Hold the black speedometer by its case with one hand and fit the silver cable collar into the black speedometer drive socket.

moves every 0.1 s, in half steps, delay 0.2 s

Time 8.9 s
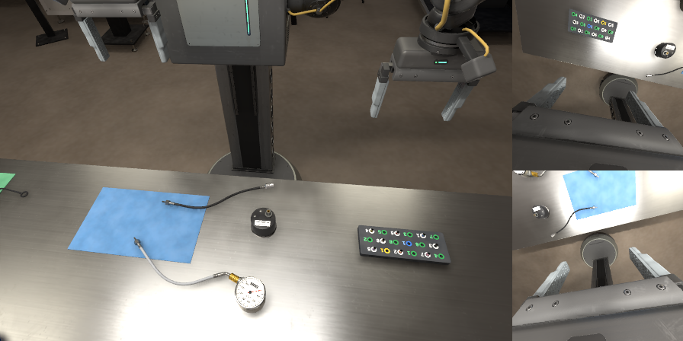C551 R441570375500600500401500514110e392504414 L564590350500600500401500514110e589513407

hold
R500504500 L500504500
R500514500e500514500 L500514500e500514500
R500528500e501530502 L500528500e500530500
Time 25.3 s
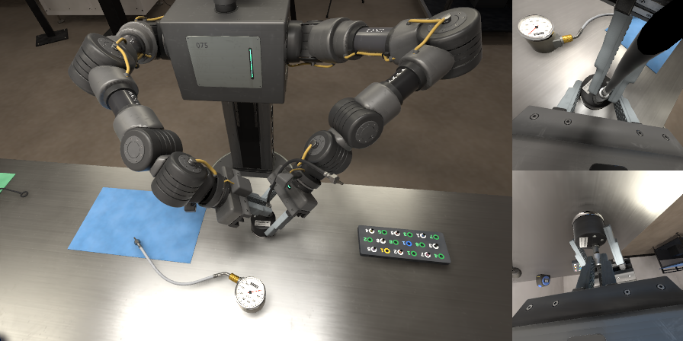C551 R500639334568572516477500597013e417580385 L496650332435569468456500590056e590577384

R501508502
R500510500
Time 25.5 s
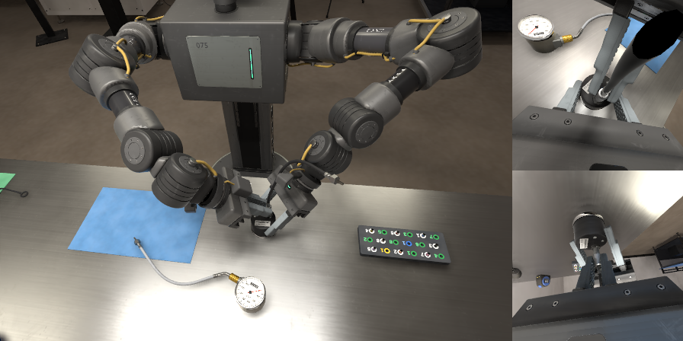C551 R500639334568572516477500597013e417580385 L496650332435569468456500590056e590577384

R500512500
R500512500
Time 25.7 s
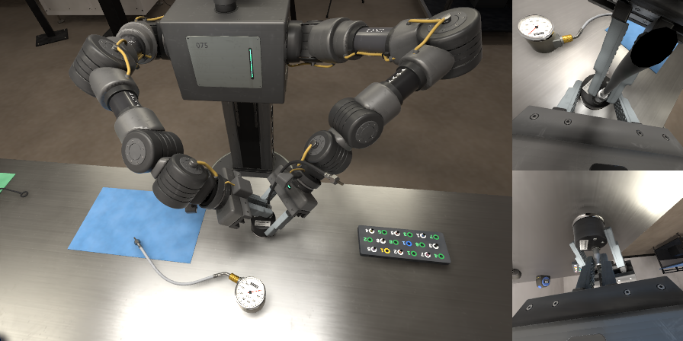C551 R500640334568572516477500597013e417580385 L496650332435569468456500590056e590577384

R500512500
hold
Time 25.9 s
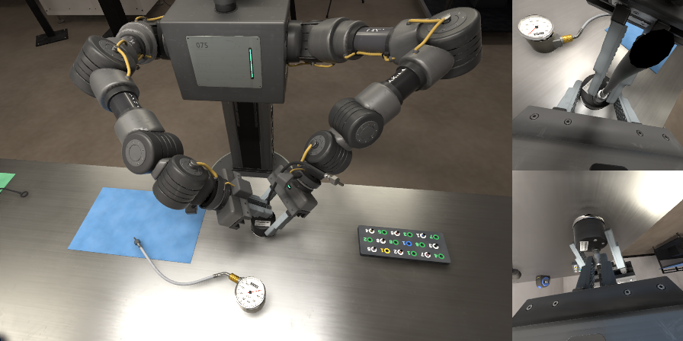C551 R500640334568572516477500597013e417581385 L496650332435569468456500590056e590577384

hold
hold
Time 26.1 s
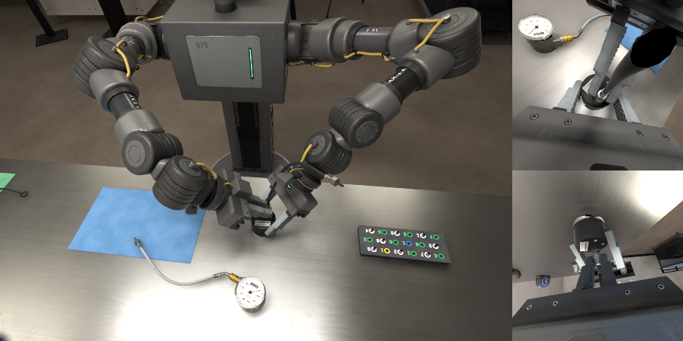C551 R500641334568571516477500597013e417581385 L496650332435569468456500590056e590577384

hold
hold
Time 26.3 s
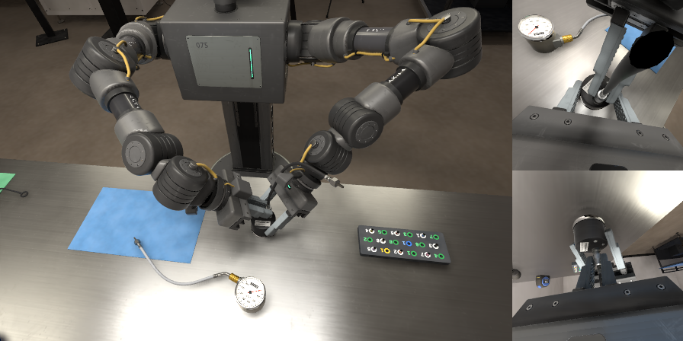C551 R500641334568571516477500597013e417581385 L496650332435569468456500590056e590577384

hold
hold
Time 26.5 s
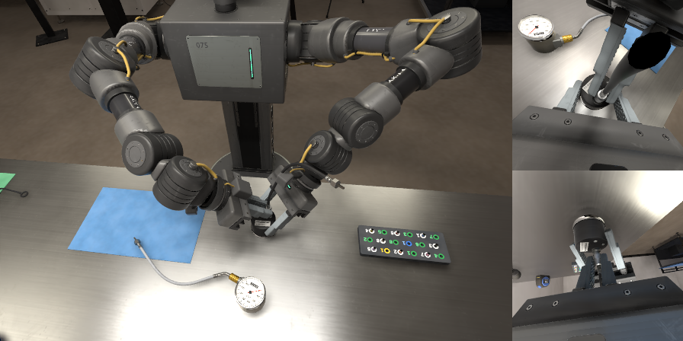C551 R500641334568571516477500597013e417581385 L496650332435569468456500590056e590577384

R500510500
R500516500499500503500
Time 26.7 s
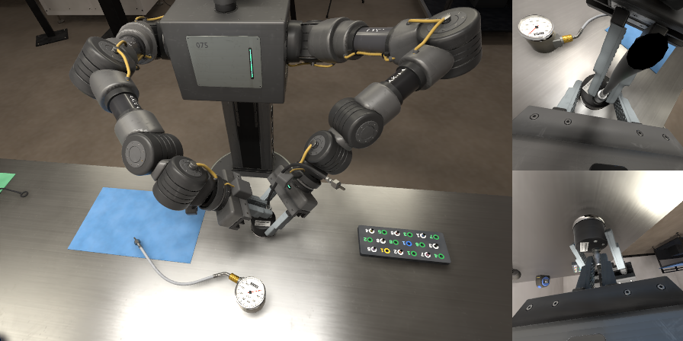C551 R500641334568571516477500597013e417581385 L496650332435569468456500590056e590577384

R500522500
R500526500500500504500
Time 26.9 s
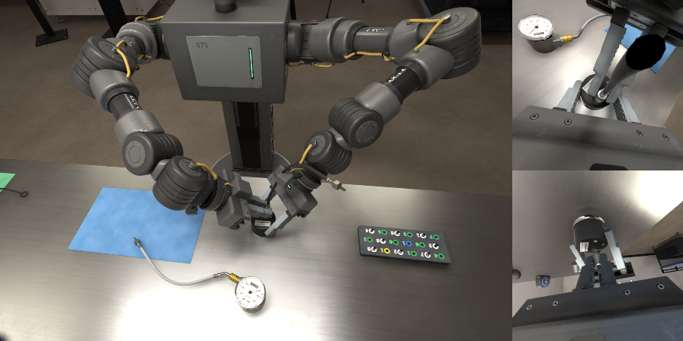C551 R500641334568571516477500597013e417581385 L496650332435569468456500590056e590577384

R500528500
R500522500
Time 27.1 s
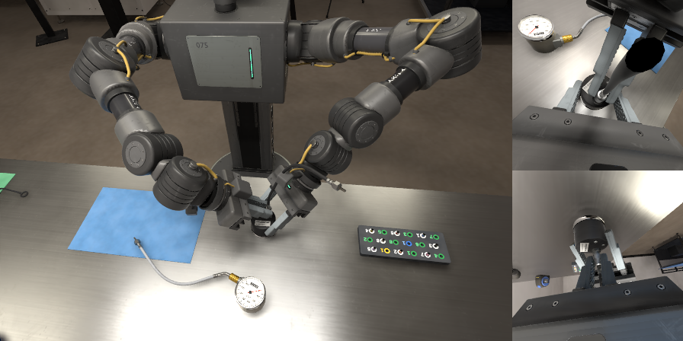C551 R500641334569571516477501597013e417581385 L496650332435569468456500590056e590577384

R500520500
R500512500
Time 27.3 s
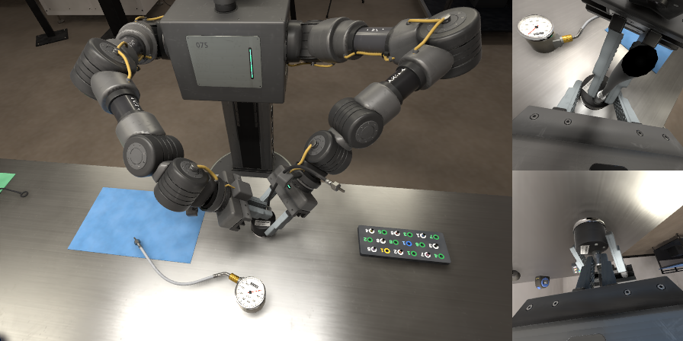C551 R500642334568571516476501597013e417582385 L496650332435569468456500590056e590577384

R500504500
R500498500501502502500
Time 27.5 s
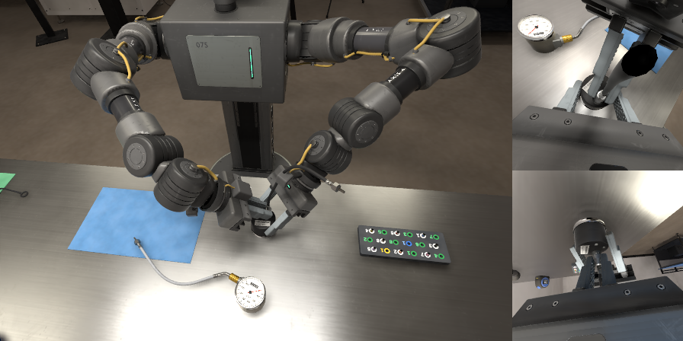C551 R500642334568571516476501597013e417582385 L496650332435569468456500590056e590577384

R500494500
R500492500
